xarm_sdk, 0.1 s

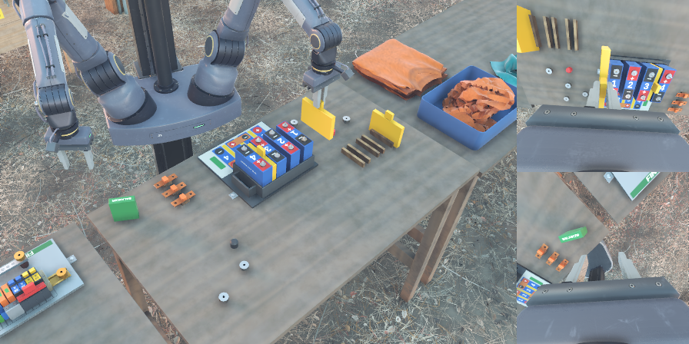R 372 -331 217, 0 0 -100, -34 -94 0, 57. L 400 391 255, 0 1 -100, 34 -94 -1, 11. Base. Camera 1471 -210 1213, -65 24 -72, 35 94 0
right.set_servo_cartesian([372.0, -330.6, 216.5, 179.8, -0.2, -20.0])
right.set_gripper_position(439)
left.set_servo_cartesian([399.9, 390.6, 255.5, -179.6, -0.2, 19.9])
left.set_gripper_position(86)
base.move(0.0, 0.0, 0.0)

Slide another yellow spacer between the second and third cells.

right.set_servo_cartesian([371.9, -330.4, 216.6, 179.8, -0.3, -20.0])
left.set_servo_cartesian([397.7, 336.4, 268.9, -179.9, -0.1, 19.9])
left.set_gripper_position(1)
base.move(0.0, 0.1, 0.0)
